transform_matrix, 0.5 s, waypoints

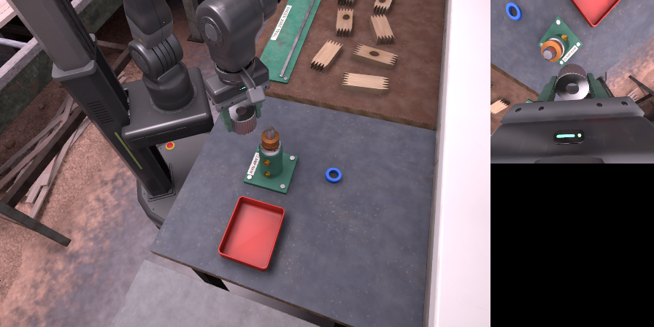R 236 -392 176, 0 0 -100, -96 -26 0, 57. Camera 182 -814 674, 5 53 -85, 97 -24 -9
matrix: 0.265 -0.964 0.002 0.236 -0.964 -0.265 0.000 -0.392 0.001 -0.001 -1.000 0.176; gripper: 0.057

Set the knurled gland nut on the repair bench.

matrix: 0.191 -0.982 0.004 0.191 -0.982 -0.191 0.002 -0.355 -0.001 -0.004 -1.000 0.084; gripper: 0.046
